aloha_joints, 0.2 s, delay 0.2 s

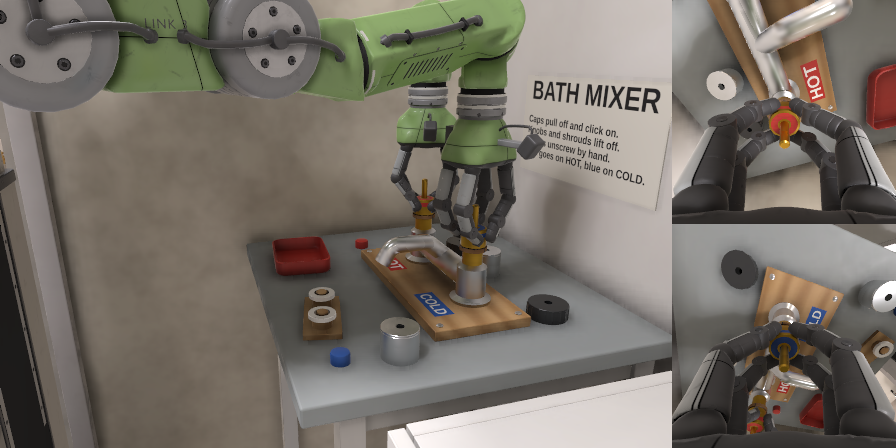R joints -20 -5 82 22 137 123 -42, 521 -40 114, 0 0 -100, -94 -33 0, 6, tips 20 -9 145, 18 13 146, -18 10 144, -18 -9 145. L joints -10 -11 83 31 45 -127 33, 521 120 114, 0 0 -100, -92 38 0, 8, tips 19 12 145, 18 -12 146, -18 -9 145, -18 10 146. Torso joints 739. Base. Camera 178 -642 341, 24 92 -30, 97 -26 -2
[-0.179, -0.198, 1.441, 0.533, 0.784, -2.215, 0.575, 0.06, 0.019, 0.012, 0.145, 0.018, -0.012, 0.146, -0.018, -0.009, 0.145, -0.018, 0.010, 0.146, -0.345, -0.088, 1.426, 0.392, 2.397, 2.143, -0.738, 0.05, 0.020, -0.009, 0.145, 0.018, 0.013, 0.146, -0.018, 0.010, 0.144, -0.018, -0.009, 0.145, 0.739, 0.000, 0.000, 0.000]

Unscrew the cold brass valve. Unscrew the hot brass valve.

[-0.184, -0.198, 1.461, 0.512, 0.784, -2.221, 1.415, 0.00, 0.018, 0.003, 0.141, 0.018, 0.005, 0.138, -0.018, 0.006, 0.138, -0.018, -0.007, 0.138, -0.343, -0.085, 1.429, 0.393, 2.393, 2.154, -1.652, 0.00, 0.017, -0.001, 0.141, 0.019, -0.005, 0.138, -0.017, -0.001, 0.139, -0.017, 0.007, 0.138, 0.737, 0.000, 0.000, 0.000]
